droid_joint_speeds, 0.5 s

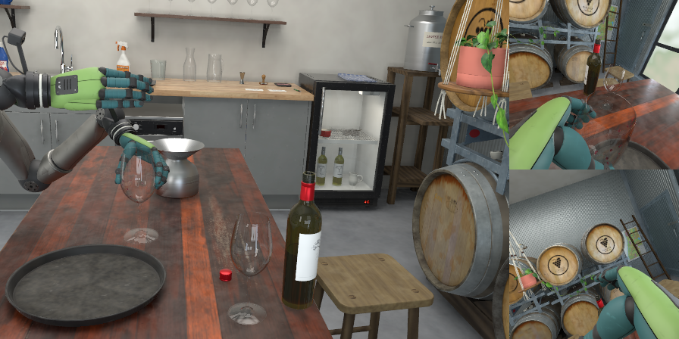R joints 44 20 -31 134 8 -75 93, 530 -26 1268, 55 77 -32, 82 -43 39, 96, tips 15 -12 123, 21 106 124, 4 106 125, -13 107 122, -28 104 102. L joints 15 27 -1 121 55 -77 42, 509 160 1029, 4 -72 -69, -100 -3 -2, 79, tips 16 1 125, 21 -93 125, 3 -93 126, -13 -87 122, -27 -90 109. Camera 805 -998 1425, -2 96 -29, 100 4 6

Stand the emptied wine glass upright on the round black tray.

[0.00, 0.00, 0.00, 0.00, 0.00, 0.00, 0.00, 0.00, 0.000, 0.000, 0.000, 0.000, 0.000, 0.000, 0.000, 0.000, 0.000, 0.000, 0.000, 0.000, 0.000, 0.000, 0.000, -0.23, -0.33, -0.34, 0.19, -0.37, 0.16, 0.13, 0.33, 0.003, 0.000, -0.002, 0.000, 0.000, 0.000, 0.000, 0.000, 0.000, 0.000, 0.000, 0.000, 0.000, 0.000, 0.000]
